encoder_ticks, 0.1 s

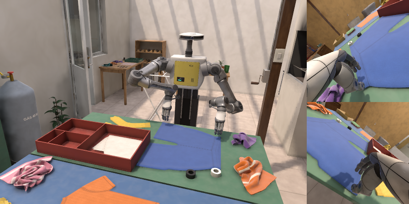R joints 76 36 -101 139 -155 99 -56, 395 -93 862, 9 0 -100, 100 0 9, 40, tips 14 23 134, 25 79 135, 6 79 135, -11 80 131. L joints 0 35 -18 132 11 -80 35, 511 306 862, 9 0 -100, -100 1 -9, 40, tips 14 -22 134, 25 -79 136, 6 -79 135, -11 -79 131. Torso joints 751. Base. Camera 2003 248 1595, -90 -26 -34, -28 96 2
2914,2459,895,3628,286,3177,1415,40,14,23,134,25,79,135,6,79,135,-11,80,131,2050,2445,1839,3546,2176,1134,2448,40,14,-22,134,25,-79,136,6,-79,135,-11,-79,131,751,0,0,2048

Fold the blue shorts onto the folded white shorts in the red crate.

2908,2454,890,3620,277,3175,1416,40,14,22,134,25,78,135,6,79,135,-11,79,131,2046,2441,1837,3535,2171,1148,2445,41,14,-22,134,25,-79,135,6,-80,135,-11,-79,131,751,0,0,2048
